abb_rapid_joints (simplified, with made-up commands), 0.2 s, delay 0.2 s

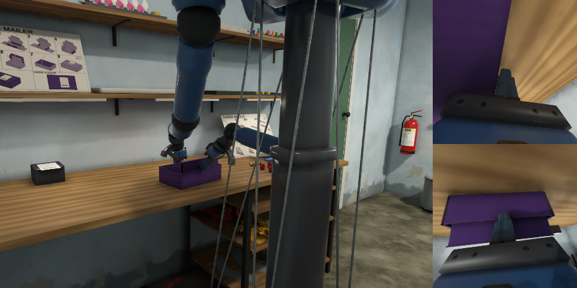R joints -24 -7 108 3 -62 -5, 486 -23 84, 55 30 -78, -48 88 0, 0. L joints -16 36 47 4 -62 -60, 678 26 37, 31 -16 -94, 92 28 26, 0. Torso joints 732. Base. Camera -677 590 424, 85 -49 -17, -50 -87 2
T_ROB_R: MoveAbsJ [-24.0,-7.0,108.3,3.0,-62.5,-4.9], v10, fine, tool0;
T_ROB_R: g_MoveTo 0.0;
T_ROB_L: MoveAbsJ [-16.2,35.6,47.0,4.3,-62.5,-60.1], v10, fine, tool0;
T_ROB_L: g_MoveTo 0.0;
Set_torso [732.3];
Set_base [0.0,0.0,0.0];

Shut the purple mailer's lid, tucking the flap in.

T_ROB_R: MoveAbsJ [-24.5,-8.4,110.5,2.5,-64.4,-4.3], v60, fine, tool0;
T_ROB_L: MoveAbsJ [-16.5,35.8,44.4,4.2,-59.3,-59.9], v60, fine, tool0;
Set_base [0.2,0.0,0.0];
